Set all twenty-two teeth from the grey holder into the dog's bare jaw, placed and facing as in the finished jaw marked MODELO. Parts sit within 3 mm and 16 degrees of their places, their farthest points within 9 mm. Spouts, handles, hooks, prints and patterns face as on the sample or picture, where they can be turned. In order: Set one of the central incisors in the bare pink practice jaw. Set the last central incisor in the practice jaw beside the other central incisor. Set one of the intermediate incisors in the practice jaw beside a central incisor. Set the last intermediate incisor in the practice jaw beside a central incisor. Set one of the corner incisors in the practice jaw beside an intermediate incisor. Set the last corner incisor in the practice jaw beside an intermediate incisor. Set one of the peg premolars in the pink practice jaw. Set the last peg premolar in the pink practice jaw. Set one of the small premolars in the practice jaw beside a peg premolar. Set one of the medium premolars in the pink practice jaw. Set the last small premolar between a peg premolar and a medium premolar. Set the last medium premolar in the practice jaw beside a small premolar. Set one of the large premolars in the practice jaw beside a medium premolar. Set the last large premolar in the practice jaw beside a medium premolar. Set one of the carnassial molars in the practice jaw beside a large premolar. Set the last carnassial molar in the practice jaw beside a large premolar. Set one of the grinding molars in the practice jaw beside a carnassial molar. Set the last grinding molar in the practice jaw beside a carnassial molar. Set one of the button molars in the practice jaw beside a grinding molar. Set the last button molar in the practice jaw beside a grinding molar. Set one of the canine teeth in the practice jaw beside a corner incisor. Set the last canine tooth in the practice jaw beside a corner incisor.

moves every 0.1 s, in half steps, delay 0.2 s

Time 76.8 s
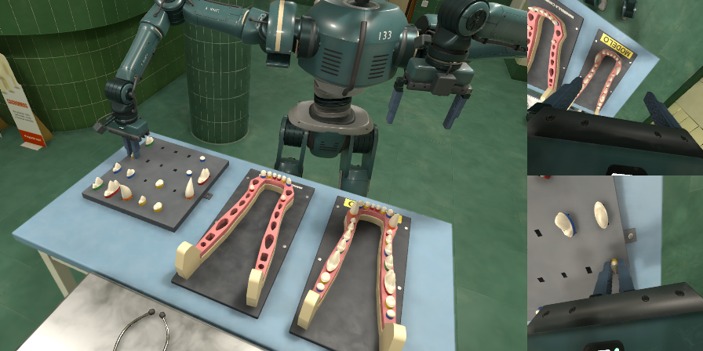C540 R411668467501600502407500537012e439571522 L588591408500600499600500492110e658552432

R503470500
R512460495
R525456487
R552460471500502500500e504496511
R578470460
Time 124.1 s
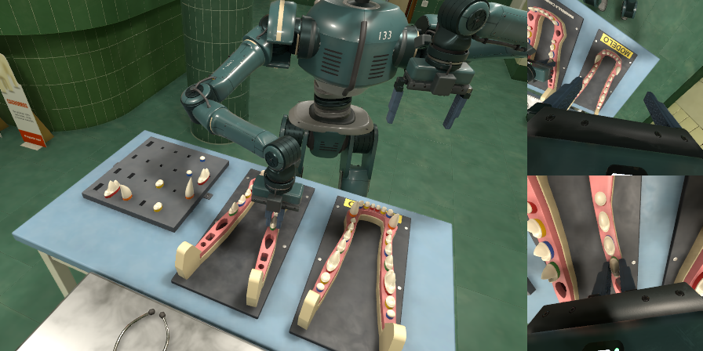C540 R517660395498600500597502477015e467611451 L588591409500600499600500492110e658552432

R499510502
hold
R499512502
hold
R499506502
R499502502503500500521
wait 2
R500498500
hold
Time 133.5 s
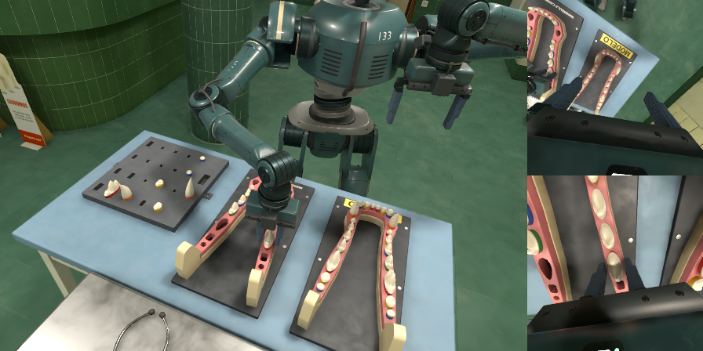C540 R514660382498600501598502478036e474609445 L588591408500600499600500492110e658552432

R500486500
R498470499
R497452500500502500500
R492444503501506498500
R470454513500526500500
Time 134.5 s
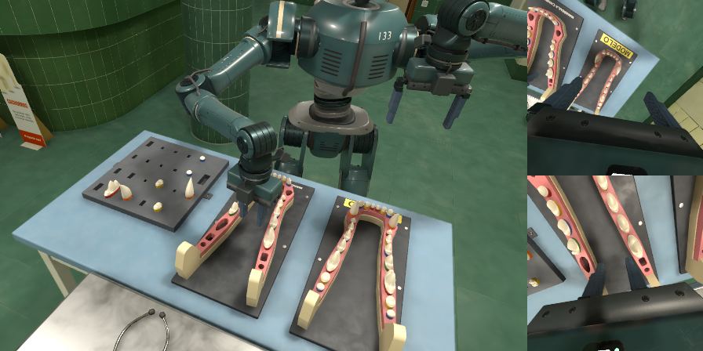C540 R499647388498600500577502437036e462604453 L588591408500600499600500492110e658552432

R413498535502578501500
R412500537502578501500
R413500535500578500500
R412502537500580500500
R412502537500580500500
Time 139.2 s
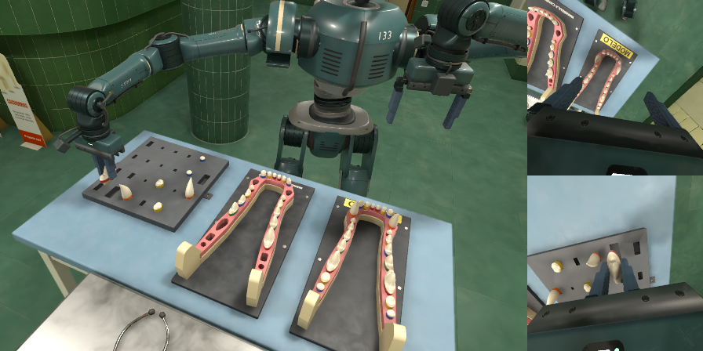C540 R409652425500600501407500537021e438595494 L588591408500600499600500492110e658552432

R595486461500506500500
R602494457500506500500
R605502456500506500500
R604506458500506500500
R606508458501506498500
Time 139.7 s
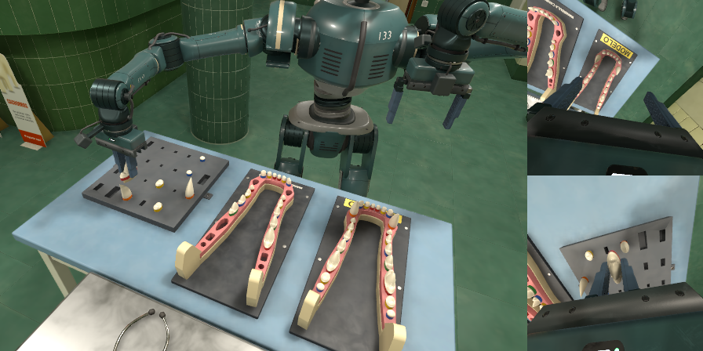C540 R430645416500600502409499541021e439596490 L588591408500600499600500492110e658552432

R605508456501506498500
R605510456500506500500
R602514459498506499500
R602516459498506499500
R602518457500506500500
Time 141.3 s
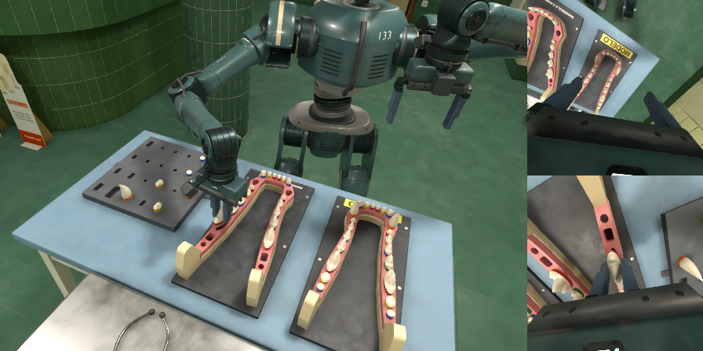C540 R485654394499600501414498551021e457611462 L588591408500600499600500492110e658552432

R500528500
R498532499
R500524500
hold
hold
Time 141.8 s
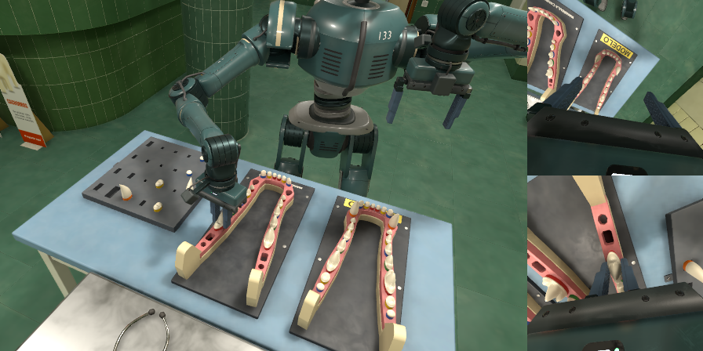C540 R485660394499600501414498551021e457613463 L588591408500600499600500492110e658552432

R500510500
R500512500
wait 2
R500506500
R500502500500500500515
R500500500
hold
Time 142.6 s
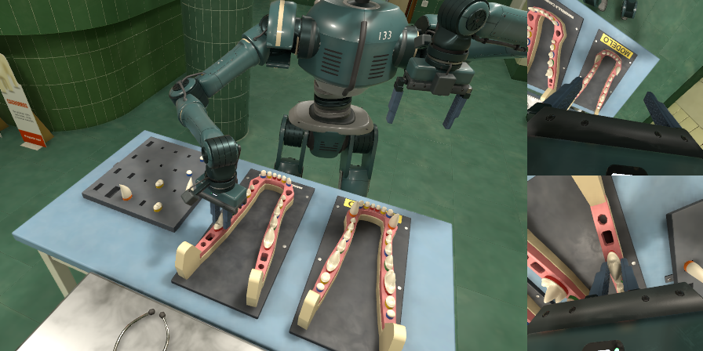C540 R485660394499600501414498551024e457613463 L588591408500600499600500492110e658552432

hold
R500496500
R500486500
R499470502
R488448505
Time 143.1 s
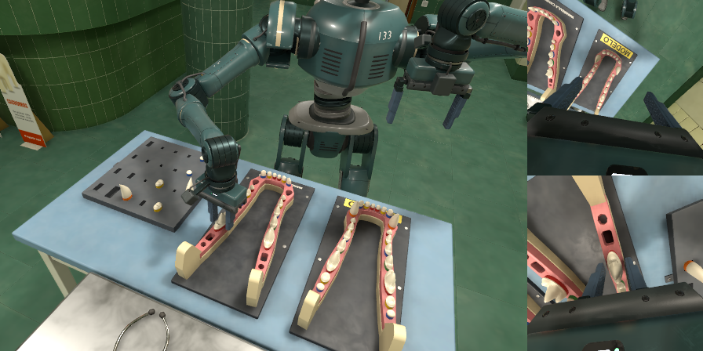C540 R485659394499600501414498551036e457613463 L588591408500600499600500492110e658552432

R472436510500498500500
R443448522500494500500
R417472534500490500500
R401496540500490500500
R398516543500490500500
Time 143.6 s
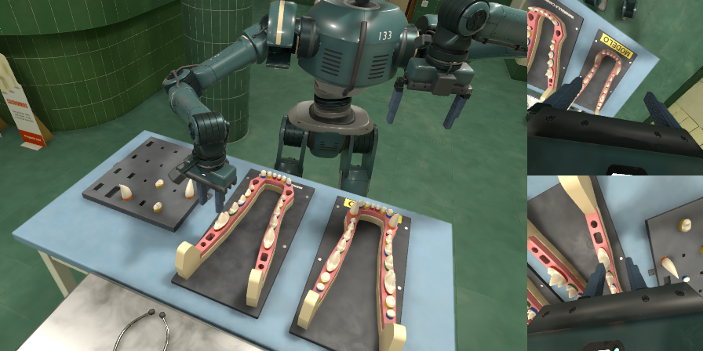C540 R474647398499600501412499547036e451607468 L588591408500600499600500492110e658552432

R399532542500490500500
R403540540500490500500
R413548535502490501500
R425550530502492501500
R453544520
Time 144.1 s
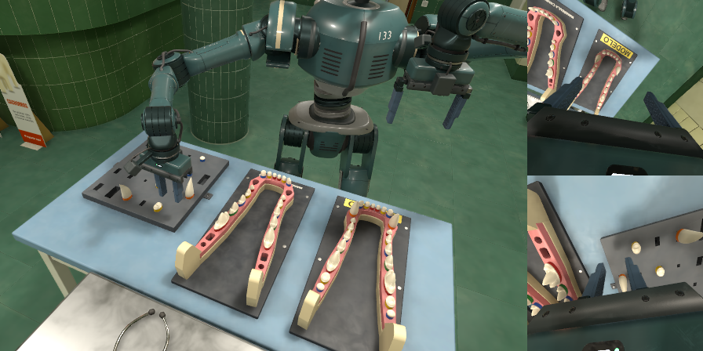C540 R448655409500600501408499539036e442603484 L588591408500600499600500492110e658552432

R478532510500498500500
R493516502
hold
R500500500
hold
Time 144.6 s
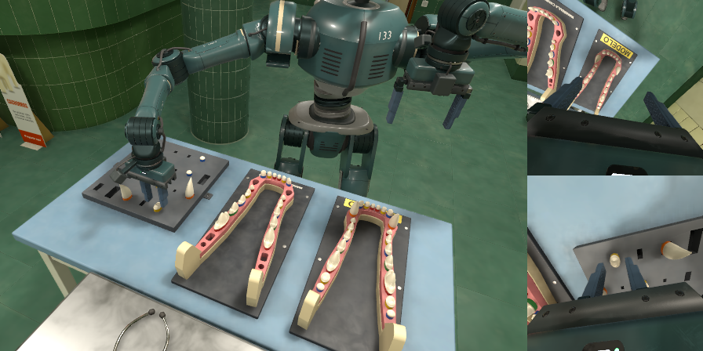C540 R442662412500600502407499537036e442603486 L588591408500600499600500492110e658552432

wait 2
R502514501
R502528501
R501528498
R501520498
R500512500
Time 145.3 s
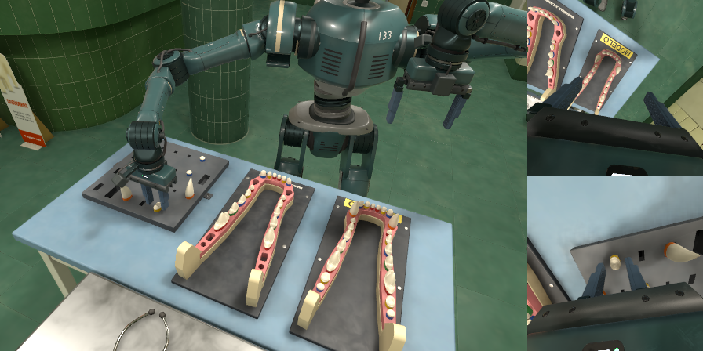C540 R442666412500600502407499537036e442604486 L588591408500600499600500492110e658552432

hold
R500500500
R500500500500500500464
hold
R500500500
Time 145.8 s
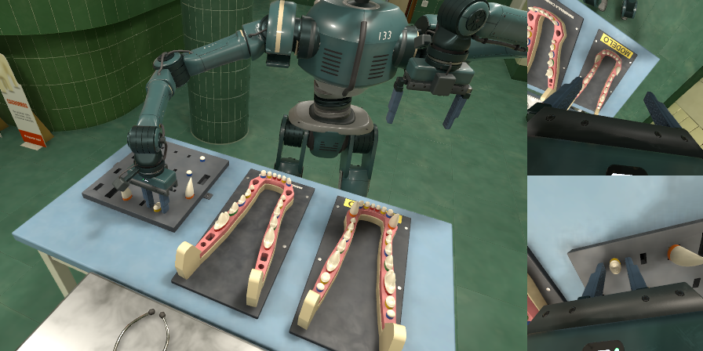C540 R442668412500600502407499537036e442605486 L588591408500600499600500492110e658552432

hold
hold
hold
R500496500
R500486500
R501472498
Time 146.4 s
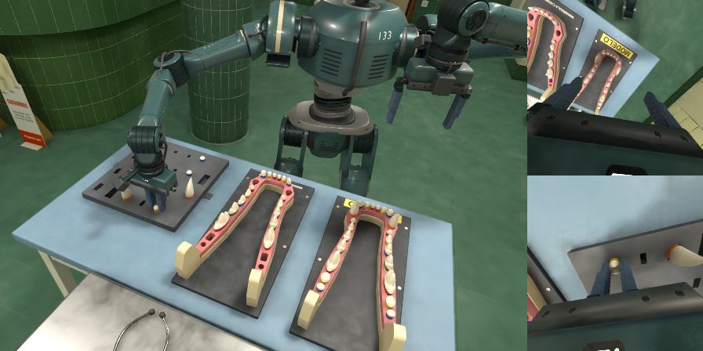C540 R442668412500600502407499537017e442605486 L588591408500600499600500492110e658552432

R507460495
R516454488500502500500
R539458471500504500500
R564468452500506500500
R581476441500508500500
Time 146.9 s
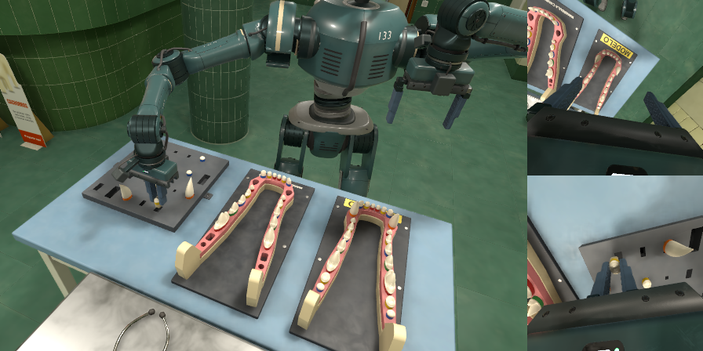C540 R444659410499600502407499538017e442603486 L588591408500600499600500492110e658552432

R585480436500510500500
R587486435500510500500
R587490435500510500500
R583494439498508499500
R570500447497506500500
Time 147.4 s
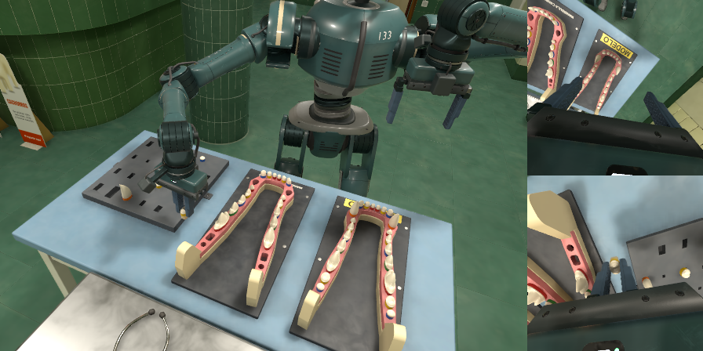C540 R466653394499600502411498545017e450607469 L588591408500600499600500492110e658552432

R551508463499504502500
R528510480500504500500
R509508492
hold
hold
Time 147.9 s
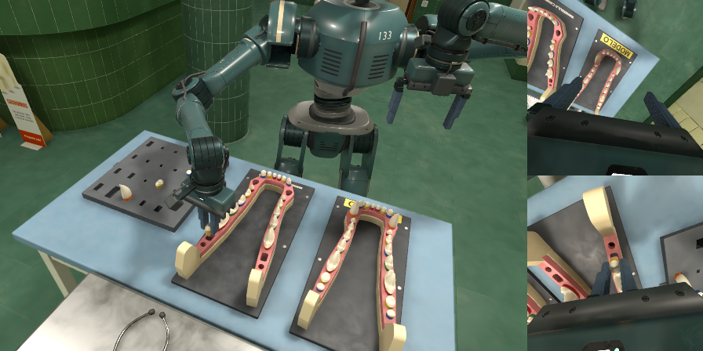C540 R480654384499600501413498549017e461609456 L588591408500600499600500492110e658552432

hold
R500508500
R500518500
R500530500
R500532500
R500522500
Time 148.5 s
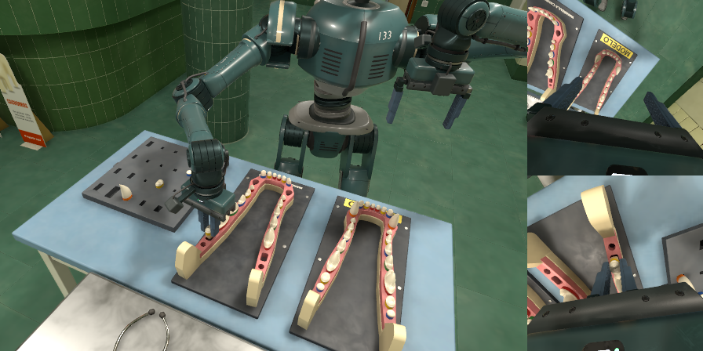C540 R480656384499600501413498549017e462610456 L588591408500600499600500492110e658552432

R500510500
hold
hold
R500508500
R500510500
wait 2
R500506500
R500500500500500500516
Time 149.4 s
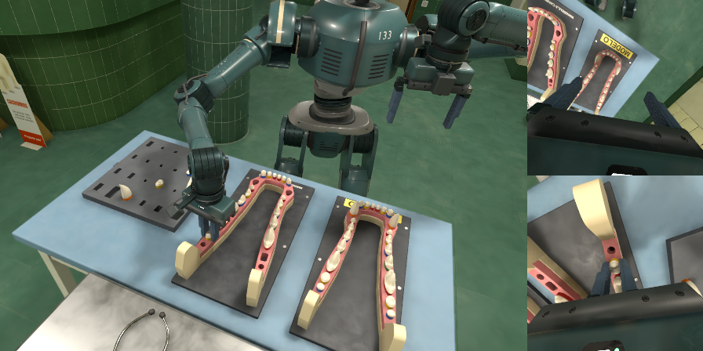C540 R480660384499600501413498549017e462611456 L588591409500600499600500492110e658552432

hold
hold
R500498500
R500496500
R500484500
R499470502
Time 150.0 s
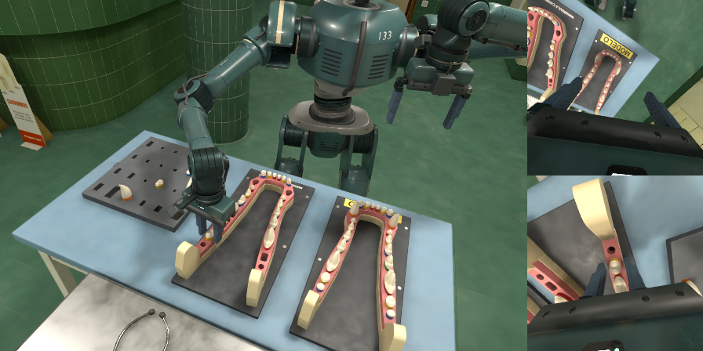C540 R480660384499600501413498549033e462611456 L588591408500600499600500492110e658552432

R488462514500498500500
R475464531
R454474555500496500500
R437490575500494500500
R426502587500492500500
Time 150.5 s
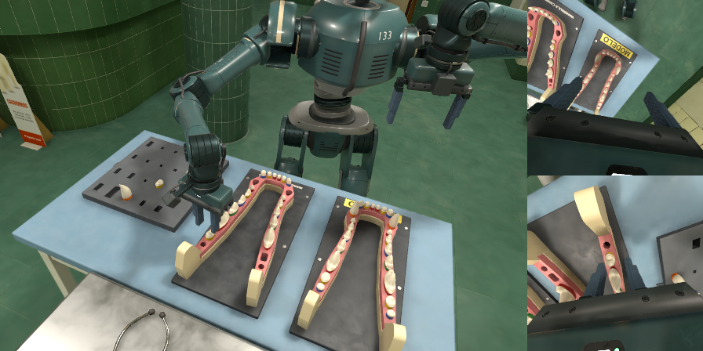C540 R477653387499600501413498549033e458609459 L588591408500600499600500492110e658552432

R426508590501492498500
R428512588501494498500
R428516588500494500500
R428518588502492501500
R429522587503492500500
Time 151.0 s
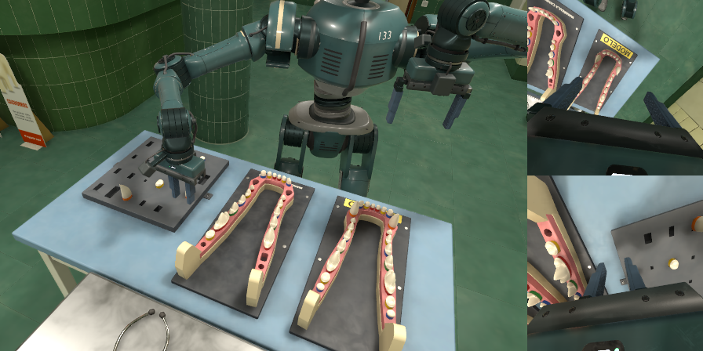C540 R459653409499600501410499543033e443604482 L588591408500600499600500492110e658552432

R433526579501494498500
R441526570500496500500
R459524549500496500500
R478522528
R491514511
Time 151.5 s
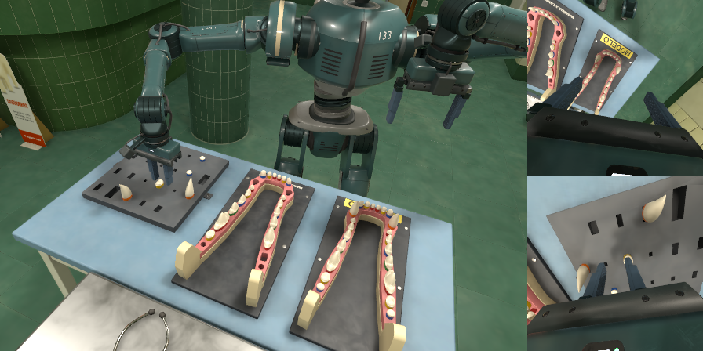C540 R439660432499600501407499538033e436587506 L588591408500600499600500492110e658552432

R496504502
hold
hold
R503514500
R503528500
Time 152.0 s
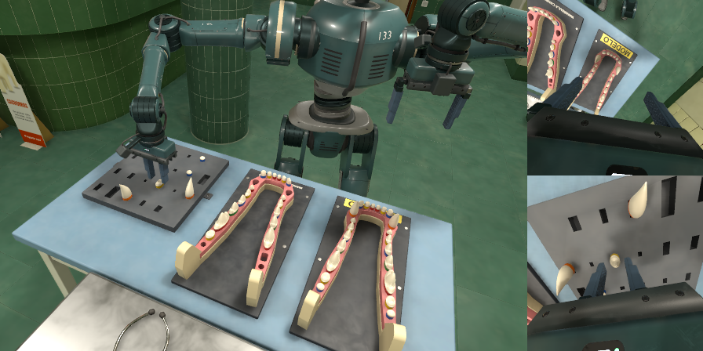C540 R437663435500600501407499537033e436586506 L588591408500600499600500492110e658552432

R500530500
R497520500
R500510500
hold
hold
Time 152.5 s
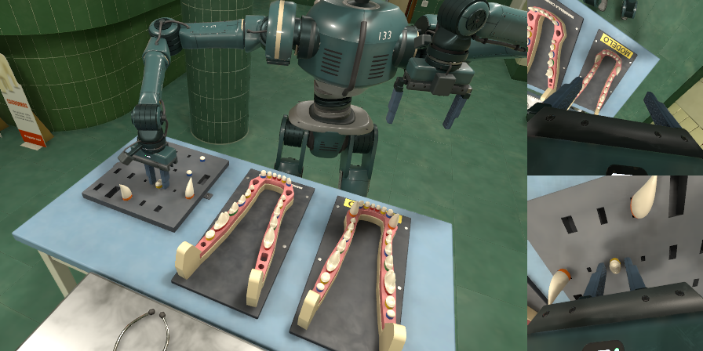C540 R438668435500600502407499537033e436588505 L588591408500600499600500492110e658552432

R500500500500500500467
hold
hold
hold
hold
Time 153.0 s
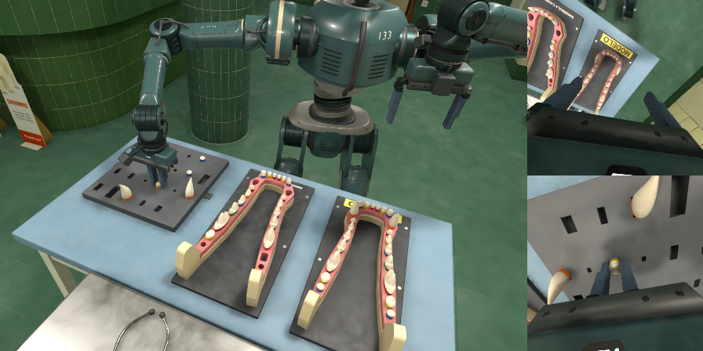C540 R438668435500600502407499537018e436589505 L588591408500600499600500492110e658552432

hold
R500498500
R500486500
R503468497
R518446486500498500500
R538432469
R556432451500496500500
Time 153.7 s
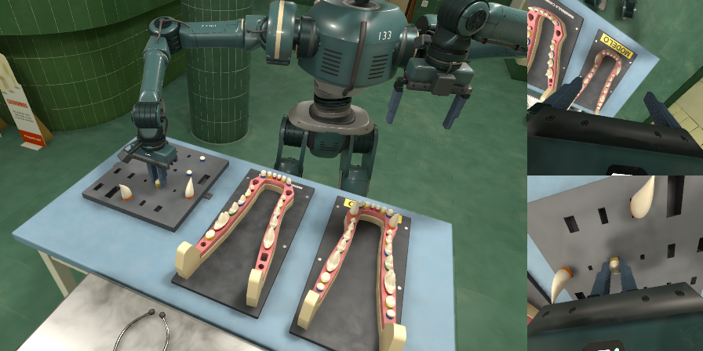C540 R438665434500600502407499537017e436587506 L588591408500600499600500492110e658552432

R570444439500496500500
R578458433500496500500
R581466430500496500500
R585472428500496500500
R585478428500496500500
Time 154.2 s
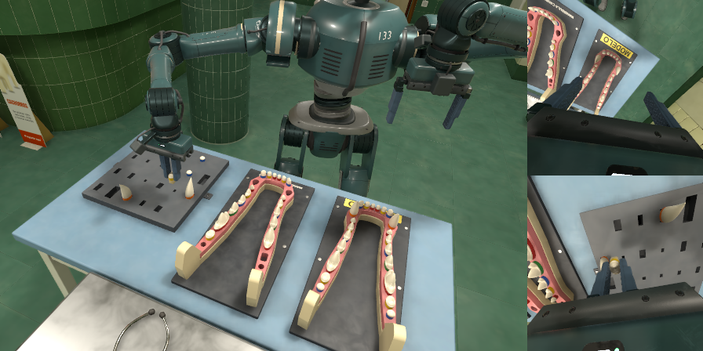C540 R453649422499600501406499534017e438596495 L588591408500600499600500492110e658552432

R586482426500496500500
R584486425500494500500
R586492426e551500412
R586496426500496500500e554492417
R586500426497496500500e563496419
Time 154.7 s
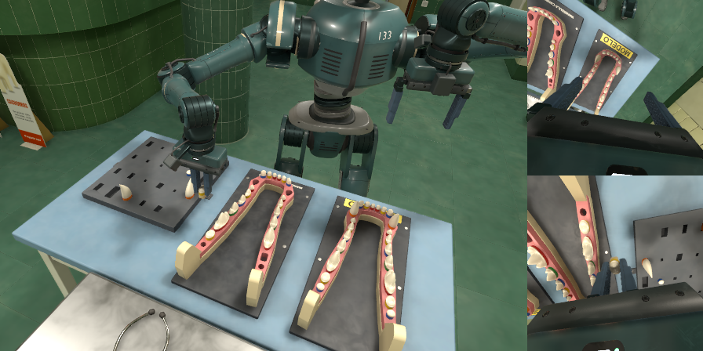C540 R478643400499600502404499529017e453606465 L588591408500600499600500492110e658552432

R587506425497494500500
R586512426
R582520431500496500500
R574536437500496500500
R559548448498496499500
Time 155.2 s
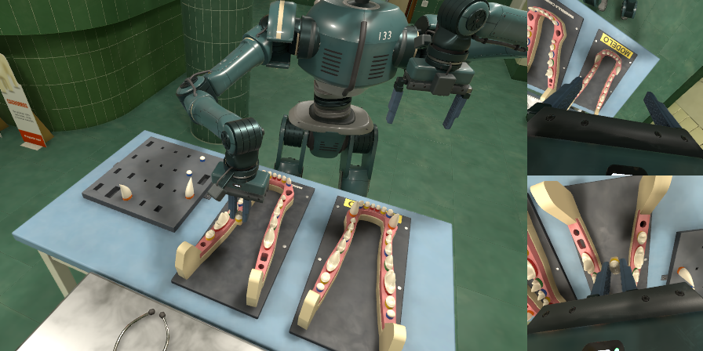C540 R501644380498600501403498526017e472605445 L588591408500600499600500492110e658552432

R535546469
R515536486
R503520497
hold
hold
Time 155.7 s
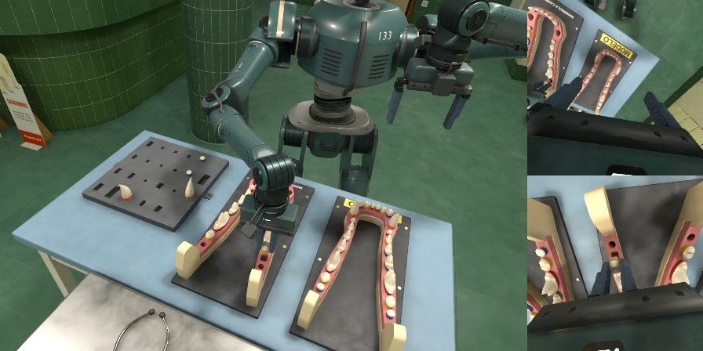C540 R512653371498600501403498523017e483606439 L588591408500600499600500492110e658552432

hold
hold
R497500500
hold
R499500502
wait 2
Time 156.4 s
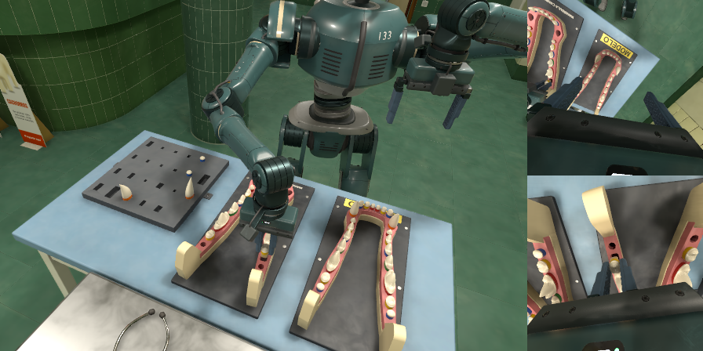C540 R512654371499600501403499524017e482607440 L588591408500600499600500492110e658552432

hold
R500510500
R498520499
R498528499
R500530500
R500524503
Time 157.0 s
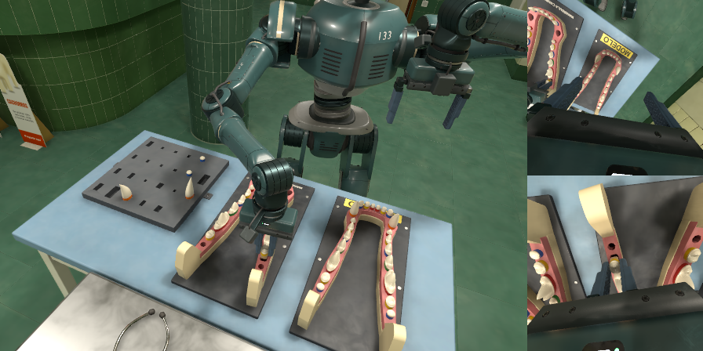C540 R511657371499600501403499524017e483608440 L588591408500600499600500492110e658552432

hold
hold
R500510500
R500512500
hold
hold
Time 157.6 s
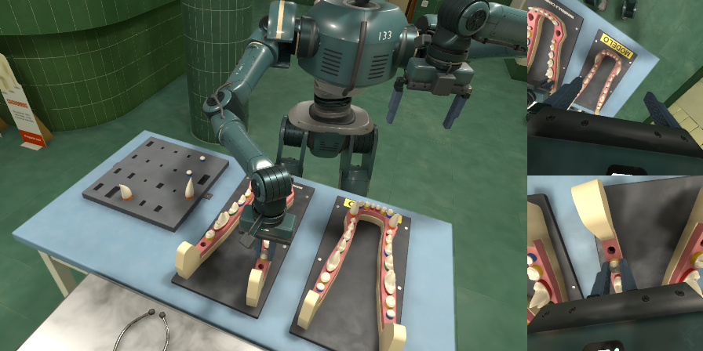C540 R511660371499600501403499524017e483609440 L588591409500600499600500492110e658552432

R500506503
R500502503500498500516
hold
R500500500
hold
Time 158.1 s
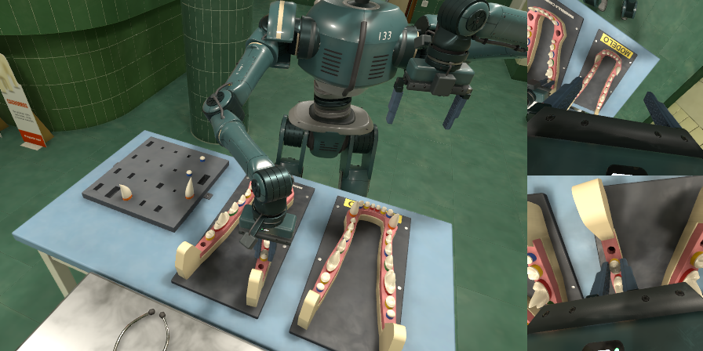C540 R511660371498600501403498523028e483609440 L588591408500600499600500492110e658552432

R500496500
R499486502
R496472505
R487450518500502500500
R474436536
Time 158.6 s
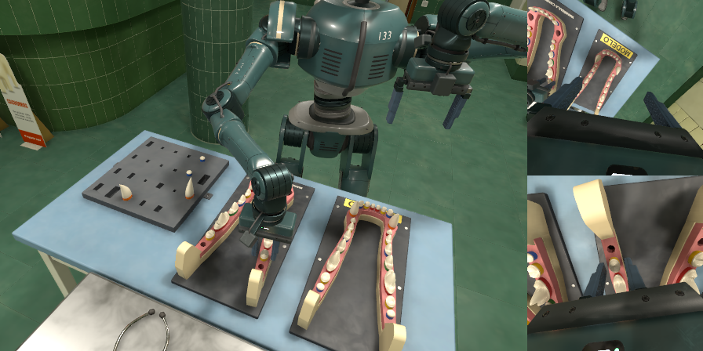C540 R511658371499600501403498523033e483609440 L588591408500600499600500492110e658552432

R457438558500504500500
R445454577500504500500
R439472588502504501500e413490565
R438484589503504500500e418488572
R436494591501506498500e423492581
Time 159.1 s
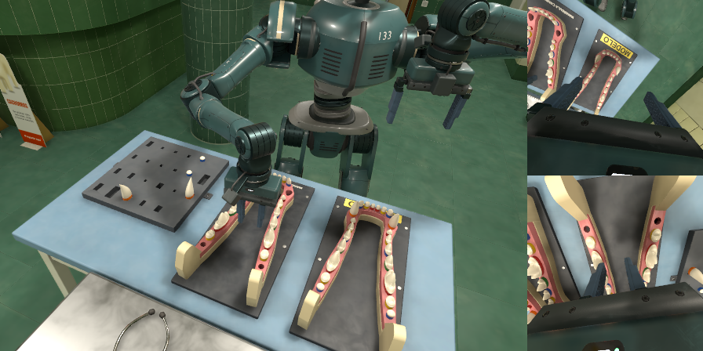C540 R501644385498600500403498525033e468606448 L588591408500600499600500492110e658552432

R436500591501506498500e432490584
R435506589503504500500
R436510588503504500500
R435516589501504498500
R435518589500506500500
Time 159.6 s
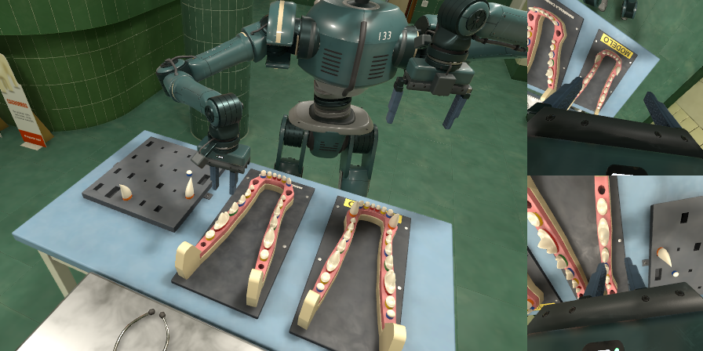C540 R482644411498600501405498530033e445602475 L588591408500600499600500492110e658552432

R438522589
R440526586501504498500
R437534586501504498500
R439538582500504500500
R447544573502504501500
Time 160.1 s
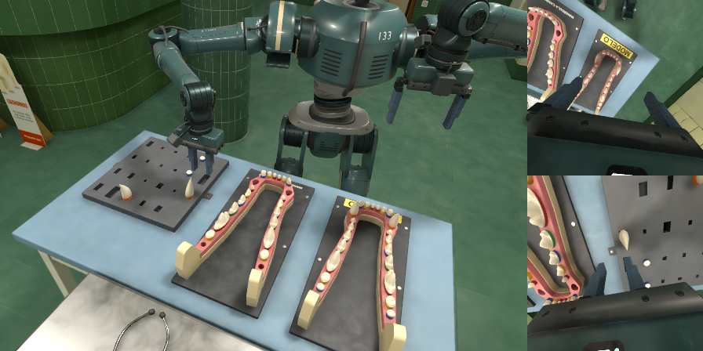C540 R465651435499600501406499534033e436587503 L588591408500600499600500492110e658552432

R456548562502504501500
R473542537
R487532518
R496518505
hold
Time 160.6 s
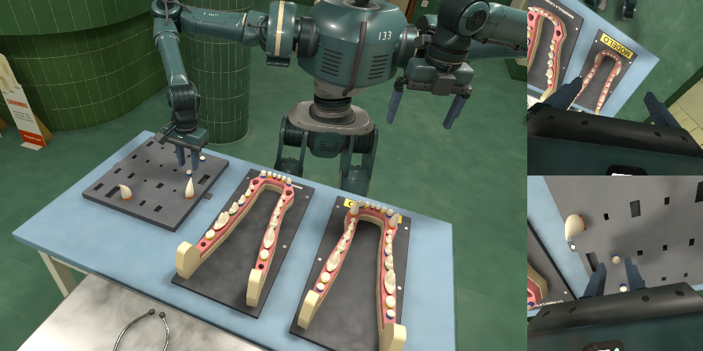C540 R456662448499600501407499536033e437577514 L588591408500600499600500492110e658552432

hold
hold
R500512500
R503526500
R502528501
R500520500
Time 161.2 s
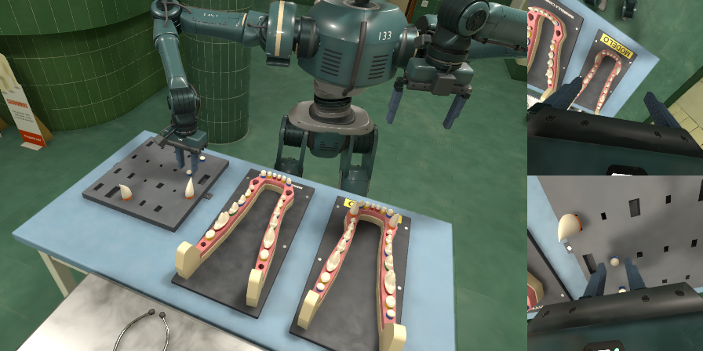C540 R456664448499600501407499536033e437577513 L588591408500600499600500492110e658552432

R500510500
hold
hold
R500500500500500500467
hold
